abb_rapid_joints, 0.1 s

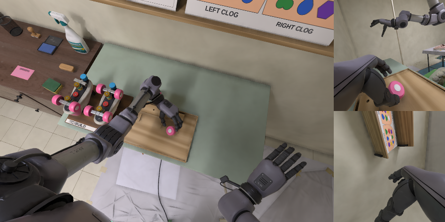R joints -26 0 136 123 21 -151, 444 -255 299, 75 -49 -44, 58 16 80, 96, tips 15 -12 123, 26 105 124, 5 106 125, -16 106 122, -40 102 103. L joints 20 7 64 70 -104 -74, 409 137 68, -40 -42 -81, -15 91 -39, 60, tips 14 -9 124, 24 -84 126, 5 -84 125, -11 -40 66, -27 -38 59. Torso joints 602. Base. Head 33 69. Camera 207 30 869, 30 20 -93, 54 -84 0
T_ROB_R: MoveAbsJ [-26.4,0.3,136.0,123.4,20.9,-151.0], vmax, fine, tool0;
T_ROB_R: g_MoveTo 96.0;
T_ROB_R: Set_thumb [15.0,-12.0,123.1];
T_ROB_R: Set_index [25.9,105.4,124.4];
T_ROB_R: Set_middle [5.0,106.2,125.3];
T_ROB_R: Set_ring [-16.1,106.2,121.7];
T_ROB_R: Set_little [-39.7,102.0,103.2];
T_ROB_L: MoveAbsJ [20.3,7.0,64.2,69.8,-103.7,-74.3], vmax, fine, tool0;
T_ROB_L: g_MoveTo 59.8;
T_ROB_L: Set_thumb [14.5,-9.4,124.3];
T_ROB_L: Set_index [23.9,-84.1,125.8];
T_ROB_L: Set_middle [5.0,-84.4,125.5];
T_ROB_L: Set_ring [-11.3,-39.8,65.7];
T_ROB_L: Set_little [-27.1,-37.7,59.3];
Set_torso [601.6];
Set_base [0.0,0.0,0.0];
Set_head [32.9,68.8];

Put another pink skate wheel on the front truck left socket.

T_ROB_R: MoveAbsJ [-26.4,0.4,136.0,123.4,20.9,-151.0], vmax, fine, tool0;
T_ROB_R: Set_thumb [15.0,-11.9,123.1];
T_ROB_R: Set_ring [-16.1,106.2,121.8];
T_ROB_L: MoveAbsJ [20.8,6.8,63.0,69.5,-103.7,-75.0], vmax, fine, tool0;
T_ROB_L: g_MoveTo 60.1;
T_ROB_L: Set_thumb [14.6,-9.2,124.3];
T_ROB_L: Set_index [23.7,-84.1,125.9];
T_ROB_L: Set_middle [5.0,-84.6,125.5];
T_ROB_L: Set_ring [-11.5,-40.1,65.0];
T_ROB_L: Set_little [-27.3,-37.6,59.4];
Set_head [32.8,68.8];
